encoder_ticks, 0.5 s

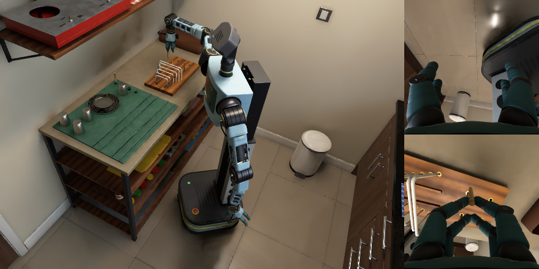R joints 104 110 -98 65 -97 92 -114, 196 -742 1001, -1 -2 -100, -35 -93 2, 3, tips 18 -10 130, 19 10 131, -19 4 131, -19 -7 131. L joints -12 32 -77 42 -121 16 -22, -64 327 481, -31 -5 -95, 70 -68 -19, 112, tips 19 66 131, 19 -66 131, -19 -66 131, -19 66 131. Torso joints 747. Base. Camera 504 1139 2128, -22 -66 -72, -97 22 10
3226,3304,928,2791,941,3092,750,3,18,-10,130,19,10,131,-19,4,131,-19,-7,131,1913,2415,1176,2526,670,2233,1800,112,19,66,131,19,-66,131,-19,-66,131,-19,66,131,747,0,0,2048

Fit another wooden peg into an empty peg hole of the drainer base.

3249,3315,870,2604,949,3032,661,0,18,2,125,19,-10,121,-19,-14,120,-19,11,121,1913,2418,1176,2530,666,2234,1803,112,19,66,131,19,-66,131,-19,-66,131,-19,66,131,747,0,0,2048
